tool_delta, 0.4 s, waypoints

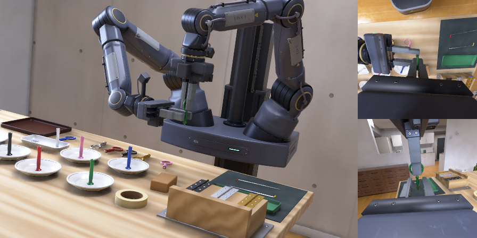R 46 271 1314, 80 -4 -59, -59 0 -81, 26. L 50 239 1308, -1 100 0, 80 1 -60, 4. Camera 1223, 3 21 98, 99 -12 0

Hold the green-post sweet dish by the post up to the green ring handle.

R489504474499500500508 L500500464500500500496
